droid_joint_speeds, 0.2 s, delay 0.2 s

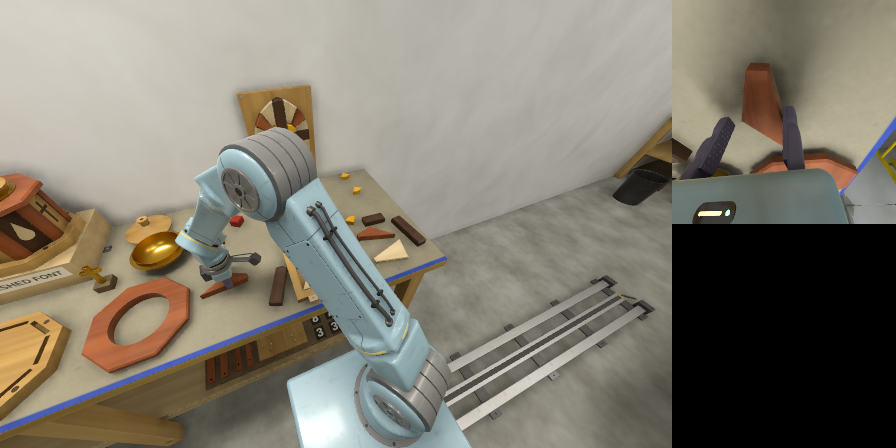R joints -29 35 11 106 -21 46 -61, 456 300 869, 0 1 -100, -100 -8 0, 60. Torso joints 466. Base. Head -22 45. Camera 15 154 1457, 66 -27 -71, -38 -92 0

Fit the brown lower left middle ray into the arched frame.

[0.00, 0.00, 0.00, 0.00, 0.00, 0.00, 0.00, 0.42, 0.000, 0.000, 0.000, 0.00, 0.00, 0.00]
